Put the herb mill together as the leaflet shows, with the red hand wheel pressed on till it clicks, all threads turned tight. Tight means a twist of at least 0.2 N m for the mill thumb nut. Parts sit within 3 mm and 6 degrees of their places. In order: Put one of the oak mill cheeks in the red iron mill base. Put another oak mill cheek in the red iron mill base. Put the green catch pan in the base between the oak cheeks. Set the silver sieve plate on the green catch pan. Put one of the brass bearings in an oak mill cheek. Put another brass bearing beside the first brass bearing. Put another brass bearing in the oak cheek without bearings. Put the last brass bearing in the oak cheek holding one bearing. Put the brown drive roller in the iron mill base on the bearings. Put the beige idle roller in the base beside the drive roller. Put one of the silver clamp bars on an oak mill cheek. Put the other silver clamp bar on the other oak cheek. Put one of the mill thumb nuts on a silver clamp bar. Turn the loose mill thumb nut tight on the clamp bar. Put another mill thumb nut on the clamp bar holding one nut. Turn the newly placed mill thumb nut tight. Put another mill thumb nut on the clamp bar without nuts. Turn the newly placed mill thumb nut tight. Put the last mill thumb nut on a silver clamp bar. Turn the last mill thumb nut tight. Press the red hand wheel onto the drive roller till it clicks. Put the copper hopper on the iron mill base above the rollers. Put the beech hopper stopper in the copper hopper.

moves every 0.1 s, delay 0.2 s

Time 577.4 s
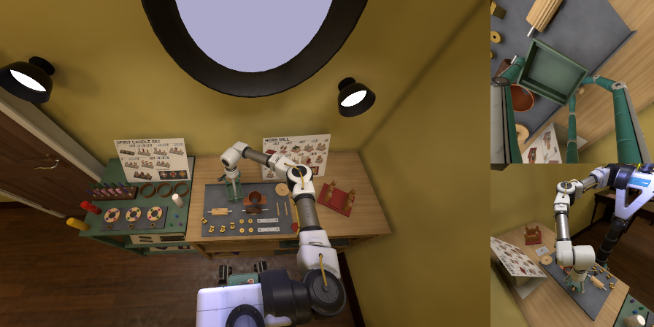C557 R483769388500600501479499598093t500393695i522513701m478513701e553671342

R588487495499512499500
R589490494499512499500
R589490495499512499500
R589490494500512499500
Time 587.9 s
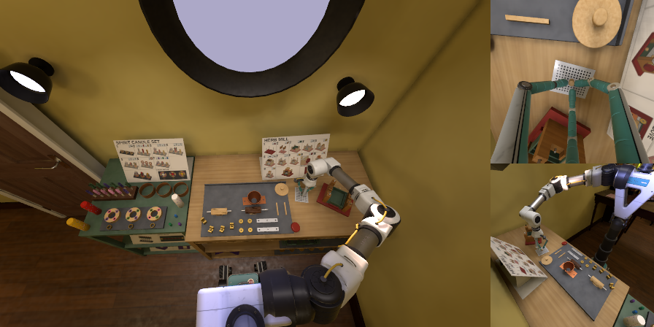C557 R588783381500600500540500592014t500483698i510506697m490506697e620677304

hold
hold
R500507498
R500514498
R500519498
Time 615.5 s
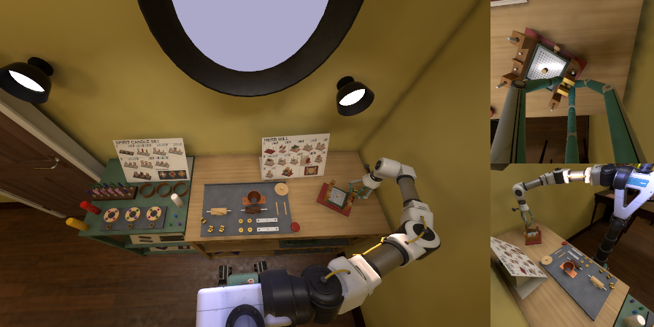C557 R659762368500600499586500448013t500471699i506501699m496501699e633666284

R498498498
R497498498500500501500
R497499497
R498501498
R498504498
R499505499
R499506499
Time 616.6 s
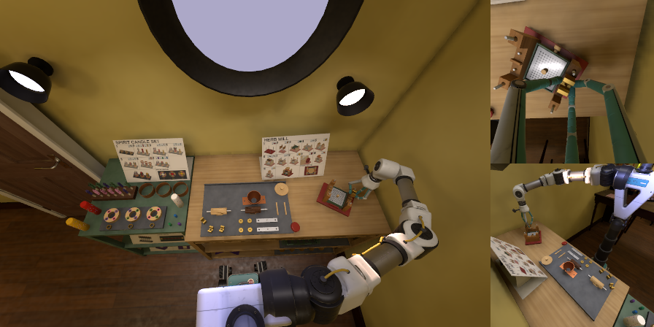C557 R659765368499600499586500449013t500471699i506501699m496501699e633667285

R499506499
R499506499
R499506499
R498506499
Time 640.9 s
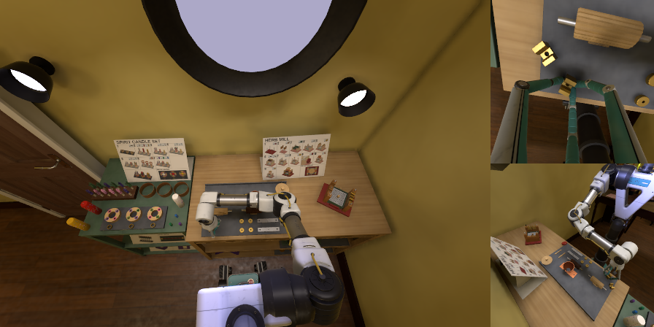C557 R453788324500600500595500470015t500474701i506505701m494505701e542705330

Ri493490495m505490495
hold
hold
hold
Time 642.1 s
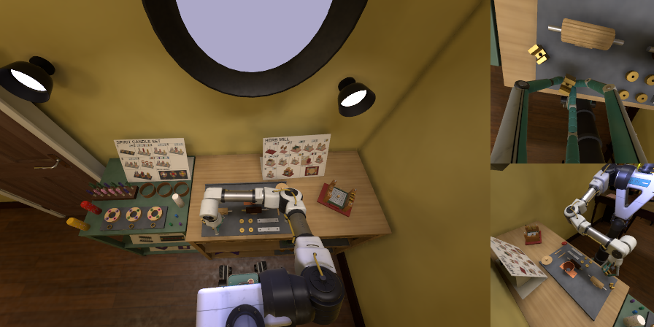C557 R461779326500600500595500470015t500473701i508503700m495504700e548701332

R580488525500503499500t500503499i497498499m499498500
R582489526500503499500t500504499i495497498m498496499
R582488526500503499500t500505499i494496498m498494499
R582488526500503499500t500507498i494494497m499493498
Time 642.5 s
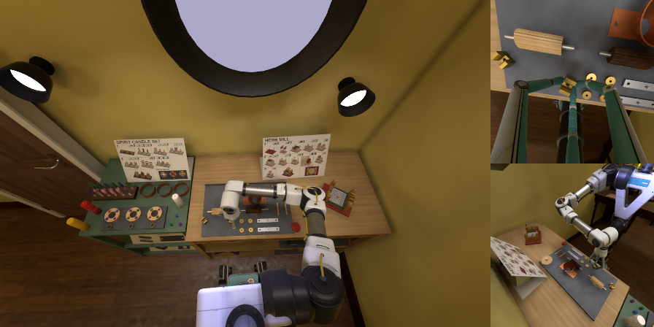C557 R484776334499600500595501468015t500474700i507505700m494505700e570696331

R582488526500503499500t500509498i496493497m502492498
R582488526499503499500t500512498i499492498m505493498
R582489526499503500500
R582488526500503500500
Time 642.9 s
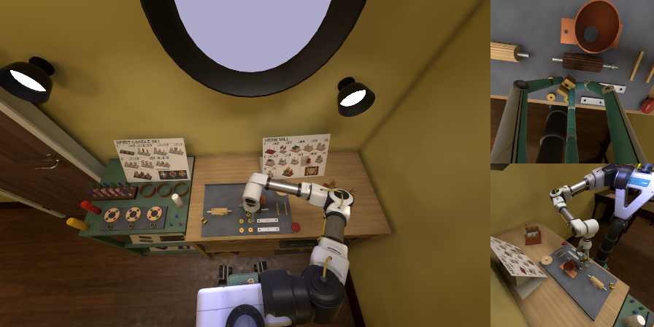C557 R510773342500600500593500464015t500473700i503504699m491503700e593689325

R582488526500503500500t500503499i502499501m503500500
R582488526500503499500t500505498i503498501m505500499
R582488526500503499500t500507497i504497500m506500498
R582488526500503499500t500509497i503495499m506497497
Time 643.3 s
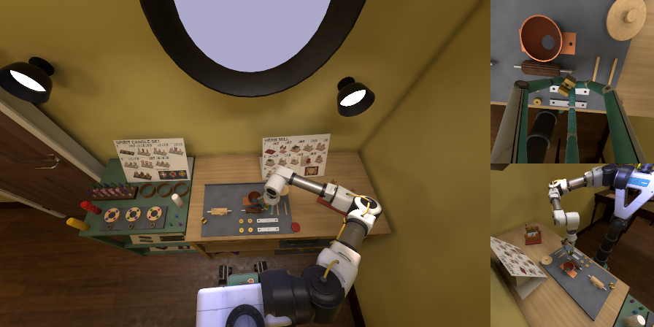C557 R535770351500600500592500462015t500473700i505505700m493504700e611682313

R582488526500503500500t500510497i500493498m504494497
R582488526500503500500t500510498i496492497m501490497
R582488526501503500500
R582488526501503499500e519482475
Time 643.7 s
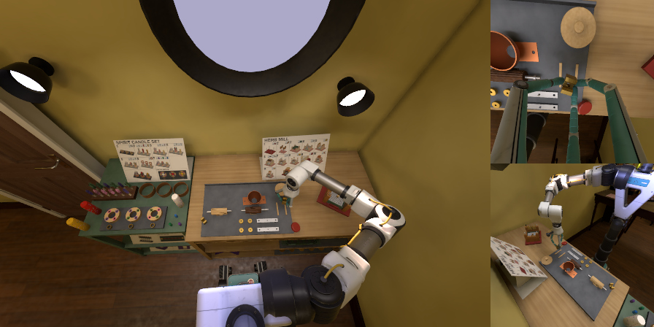C557 R560767359500600499591500459015t500475699i510504700m498506699e623675302

R582488526501503499500
R582487526501503499500
R582488526501503499500
R581488525501503500500
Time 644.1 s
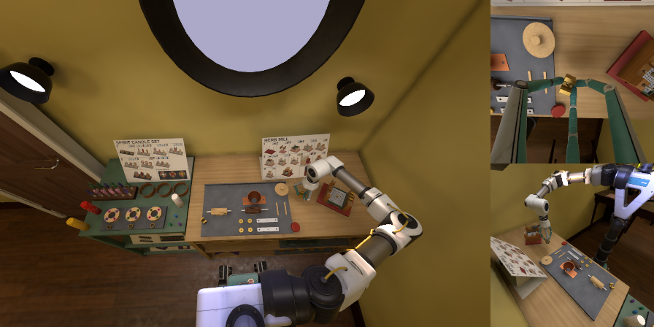C557 R585764368500600500590500456014t500474699i508504700m496505698e629670294

R577488524501503500500
R573489523
R565490520500502499500
R557491518
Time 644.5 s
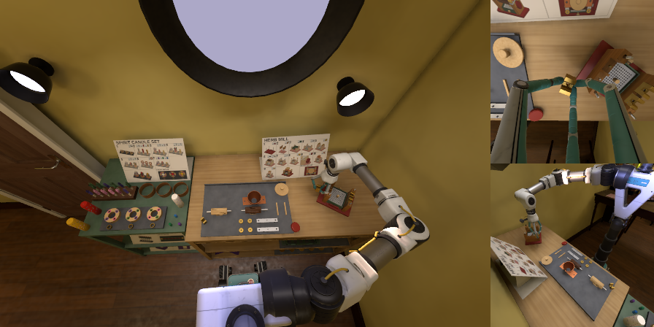C557 R610761376500600500588500453014t500474699i508504700m496505698e630668291

R547495514
R537499511
R525506507
R514509504
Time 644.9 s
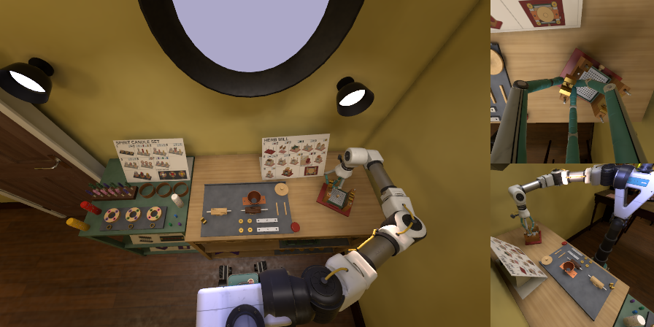C557 R627759381500600499588500452014t500474699i508504700m496505698e629668293

R505509501
hold
hold
hold
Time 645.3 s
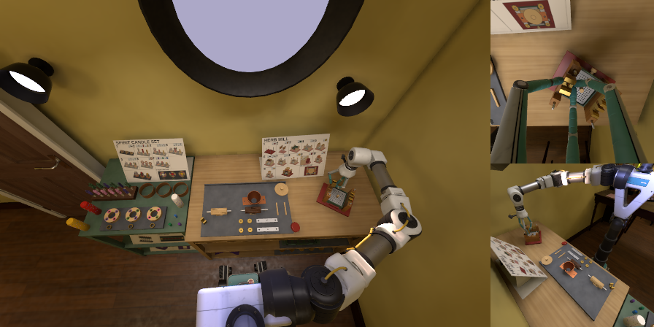C557 R632762383500600499588500452014t500474699i508504700m496505698e627669295

R499498498
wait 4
R498496498
hold
hold
R499497499
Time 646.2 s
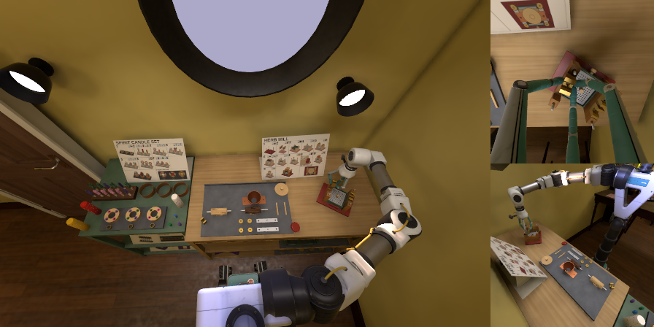C557 R633762383501600500588499452014t500474699i508504700m496505698e627669295

hold
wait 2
R498499497502503500500
R496500495504509499500
R495502494505512499500
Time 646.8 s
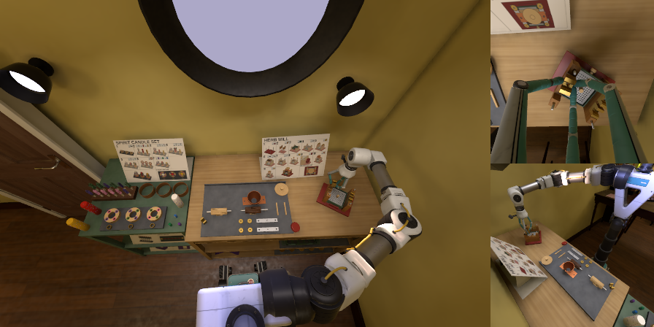C557 R633762383501600500588499452014t500474699i508504700m496505698e627669295

R496503495504510499500
R497505496503506499500
R498506498
R499506500
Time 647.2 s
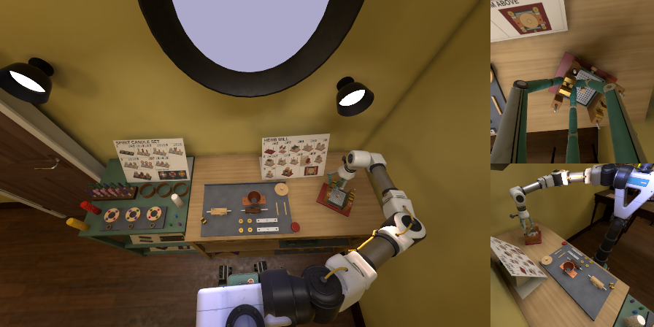C557 R632763382502600504583501444014t500474699i508504700m496505698e629669292

R500505500
R500505500
R499506500
R499506500
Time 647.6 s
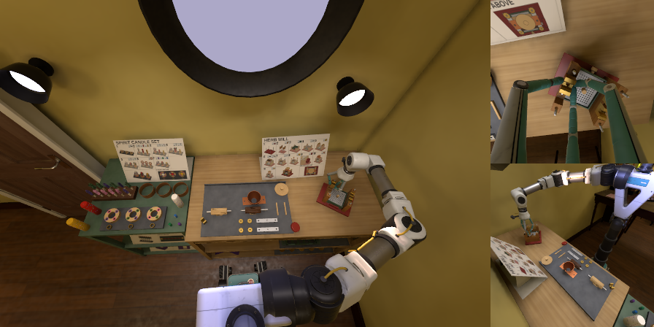C557 R632765382502600505581501442014t500474699i508504700m496505698e629670292

R499506499t500502500i497499500m498498501
R499506499t500503500i495499500m496497502
R499506499t500505500i493498499m495495502
R499506499t500508500i493496499m497493502
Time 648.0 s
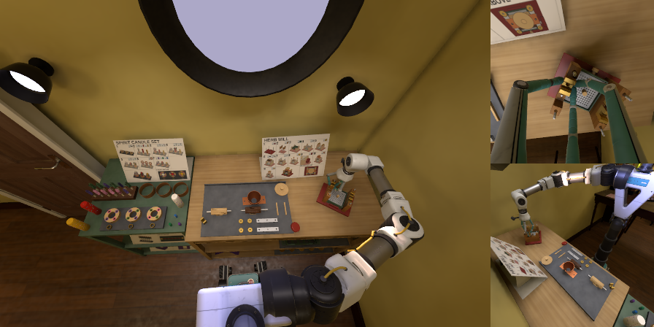C557 R632768383502600505582501442014t500474699i508504700m496505699e629671293

R499506498t500510499i495495498m499492500
R498506498t500512497i497494497m502491498
hold
hold
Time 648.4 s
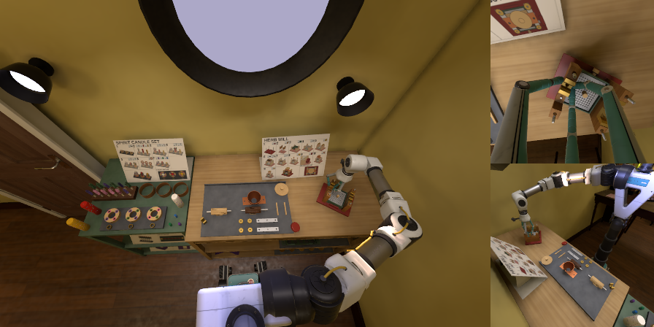C557 R632770383502600505582501442015t500474701i503504700m492504702e629672293

hold
Rt500502498i504498500m504498496
Rt500504497i506496500m506497495
Rt500505497i507495500
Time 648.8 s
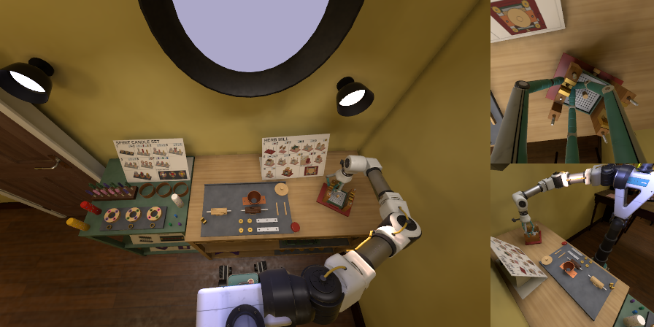C557 R632771383502600505582501442014t500474700i504505699m492504701e628672293

Rt500508497i505494500m505494496
R499497499t500498499i508498501m496500498
Rt500492499i509500500m490503497
R499497499t500486500i510503500
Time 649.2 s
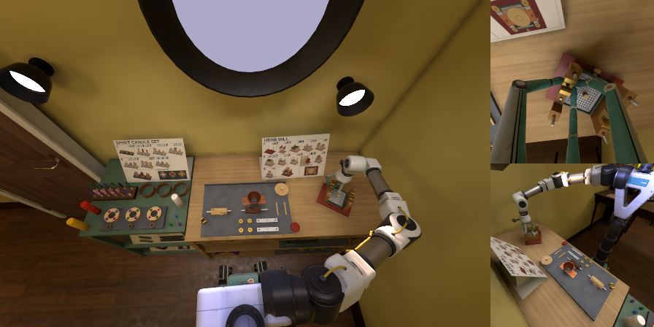C557 R632772383502600505582501442016t500474698i509504700m496505698e628672293

Ri505506499m487505500
Rt500498501i499507499m494504503
Rt500504501i494502499m500501503
R499499498i495499500m504498503
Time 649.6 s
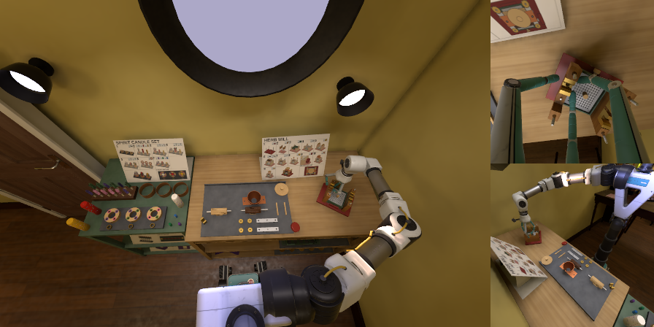C557 R632771383502600505581501442038t500461698i519506700m486509695e628672293

hold
Rm502498501
hold
hold
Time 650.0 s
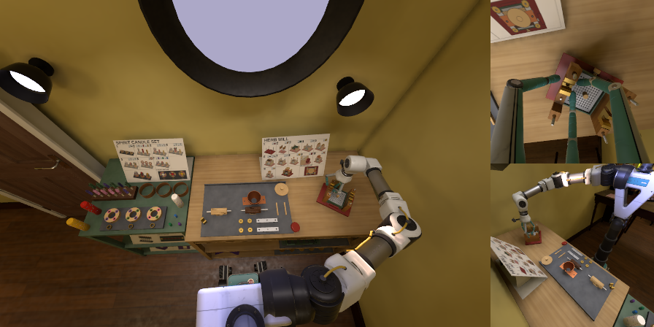C557 R632772383502600505581501442033t500465699i514508699m486509699e628672293

R498490498
R498480498
R495466497
R490457495500499500500
R473458491500497500500
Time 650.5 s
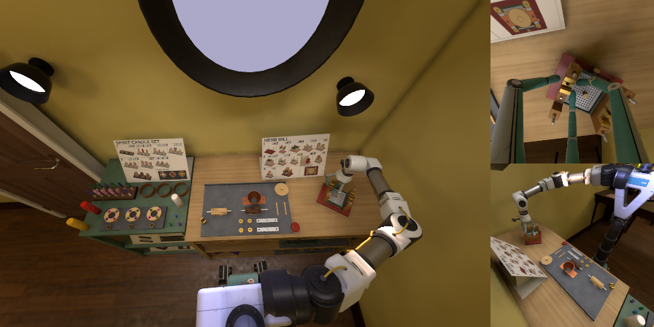C557 R632771383502600505581501442032t500465699i514508699m487508699e629671292

R453465487499493500500e506485492
R435480483499489500500
R423492482499485500500
R417502480498483500500
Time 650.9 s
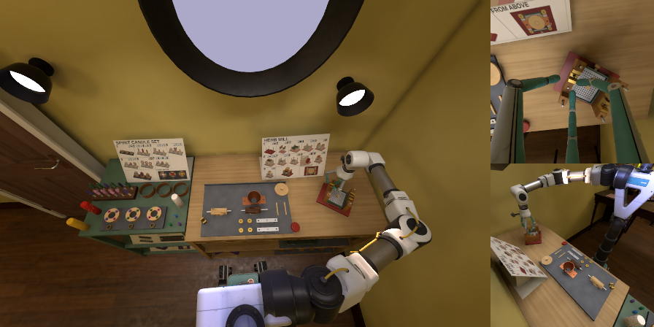C557 R626758381502600505583501444032t500465699i514508699m487508699e631667289

R414506480498482500500
R413507479498481500500
R413507480499481500500
R413507479499480500500
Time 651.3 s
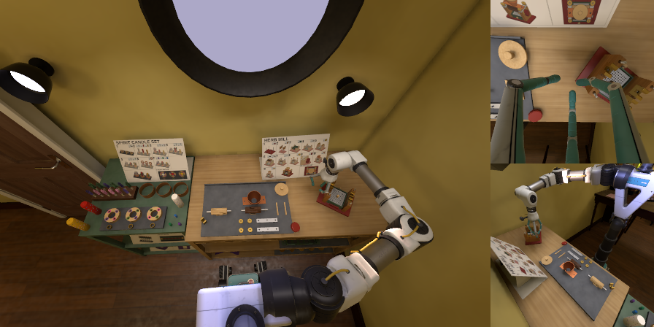C557 R602757376502600504591500459032t500465699i514508699m487508699e631666290

R413508479499480500500
R413508480499480500500e477512532
R413508480499480500500e472515535
R413507481499481500500e469514537
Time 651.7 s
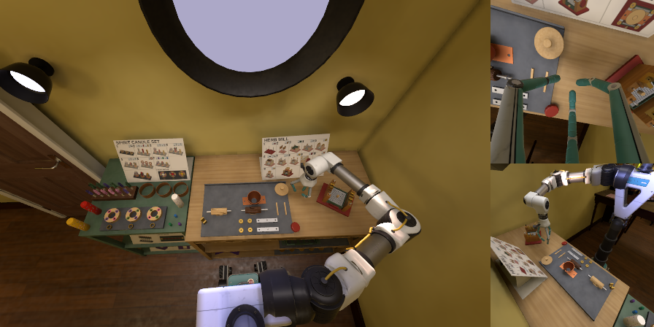C557 R579759371502600504597499476032t500465699i514508699m487508699e627670297

R413507480499481500500
R414507480499481500500
R414507480499480500500
R413507479499480500500
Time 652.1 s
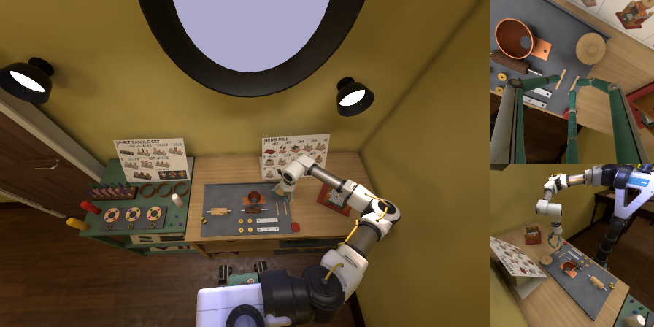C557 R550763364501600503600499499032t500465699i514508699m487508699e618674309

R413508479499480500500
R413508479499481500500
R414508480499481500500
R414507480500480500500
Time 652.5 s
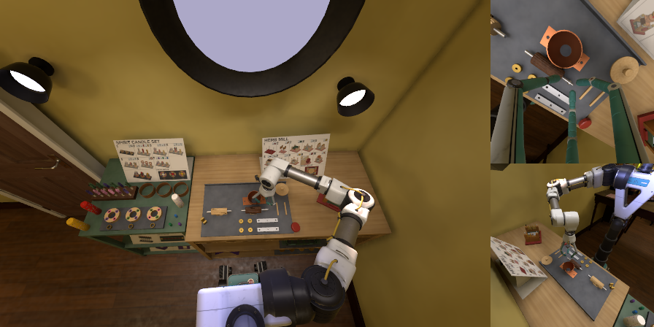C557 R524765358501600502598499520032t500465699i514508699m487508699e603680321

R414507480500480501500
R414508480500480501500
R414508480500481501500
R414508480500481500500
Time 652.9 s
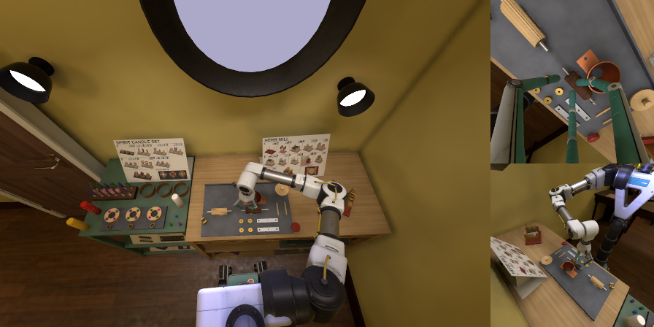C557 R498768353501600501592499540032t500465699i514508699m487508699e583685331

R414507480500481500500
R418507481500482501500
R423506482500484501500
R432506484500488501500
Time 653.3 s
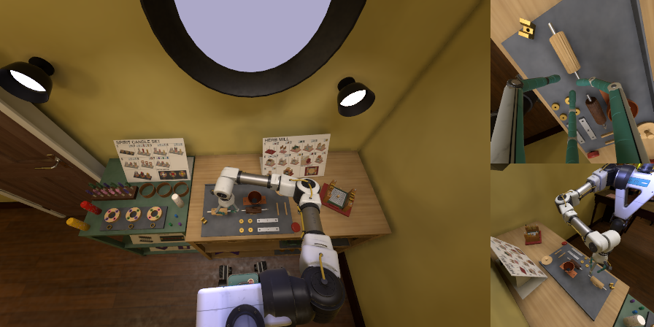C557 R472771347501600501582499558032t500465699i514508699m487508699e559689337

R440506485500491501500
R451508488500494501500
R461511490
R475515493
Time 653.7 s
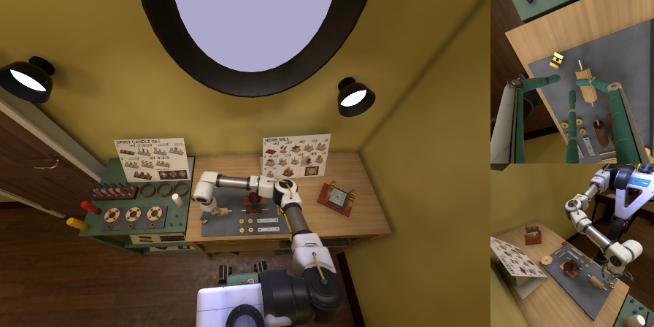C557 R451773342500600500572500569032t500465699i514508699m487508699e539690337

R486516496
R494512498
hold
hold
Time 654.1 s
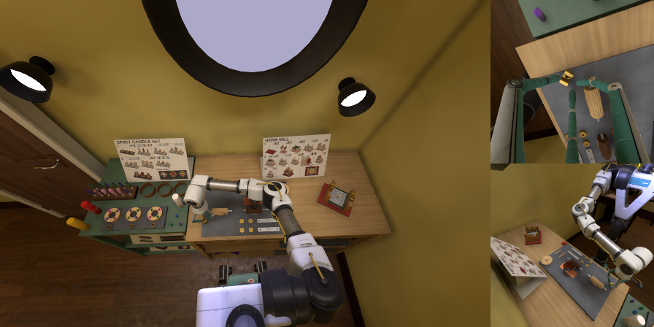C557 R441777340500600500570500571032t500465699i514508699m487508699e529692335

hold
hold
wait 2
R500500499
hold
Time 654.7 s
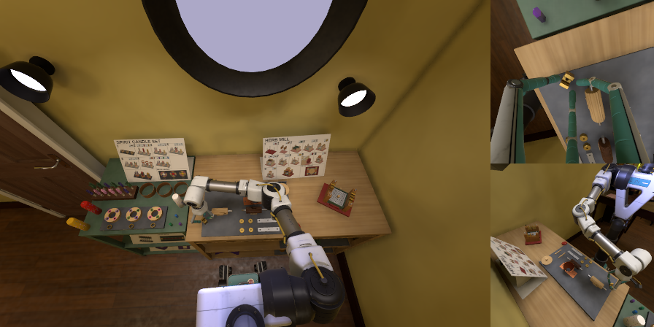C557 R441779340499600500570500571032t500465699i514508699m487508699e529693334

hold
R500507498
R501514497
R501520497
R500521498500501499500
R500519499
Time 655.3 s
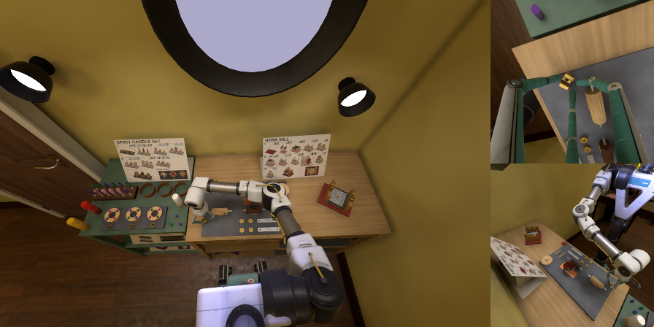C557 R441781340499600500570500571032t500465699i514508699m487508699e529694334

R499515499
hold
R500505499
hold
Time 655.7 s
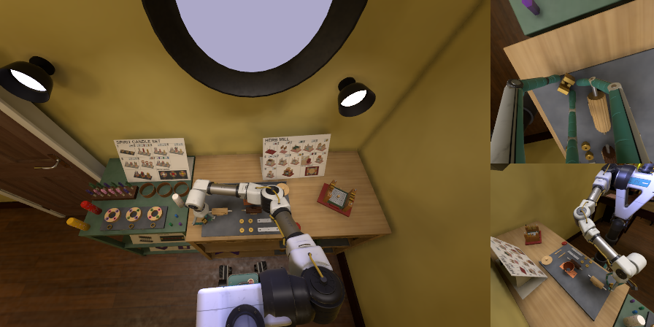C557 R441787340500600500571500571032t500465699i514508699m487508699e528696332

hold
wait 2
R499499498t500511500i492495500m508495500
hold
hold
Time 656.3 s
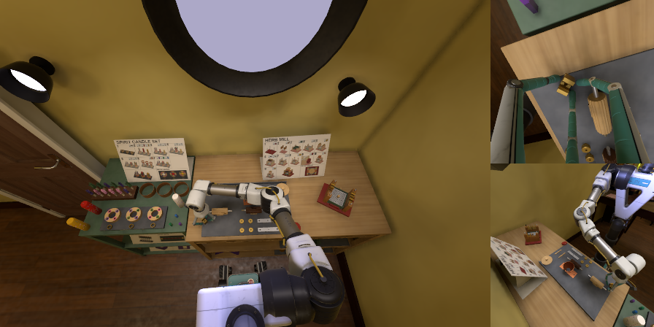C557 R441788340500600500571500571032t500465699i514508699m487508699e528697332

R499499499t500506500i496497500m503497500
Rt500508500i495496499m504496499
Rt500511500i493494499m505494499
Rt500512498i493493497m507492498
Rt500513497i493491496m507491497
Rt500513495i493490494m508489495
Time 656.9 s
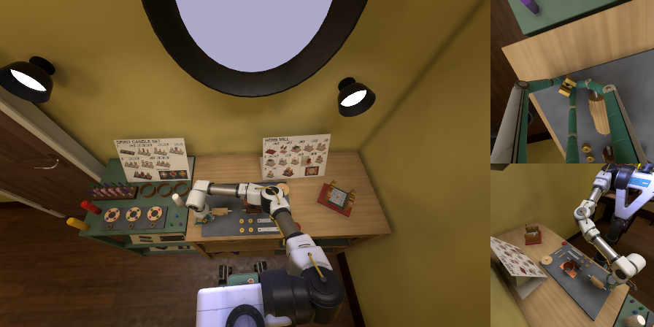C557 R441788340500600500571500571015t500474701i506505701m494505701e528697332

Rt500512495i494489494m508488494
hold
hold
hold
R499490499
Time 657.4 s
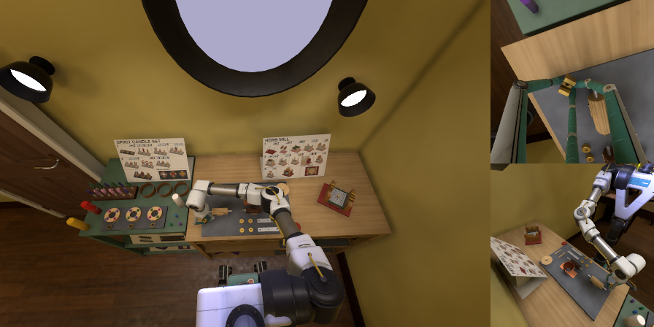C557 R441788340500600500571500571013t500473700i506503699m495503699e528697332

R501480499
R507467500500501500500
R517459502500503500500
R535460507500507500500
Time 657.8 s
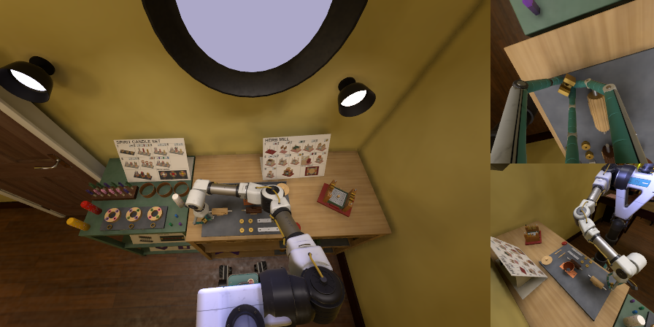C557 R442786340500600500571500571013t500473700i506503699m495503699e528696333

R554467511500511500500
R571476514500516500500
R582482516500519500500e581494502
R586485516500521500500
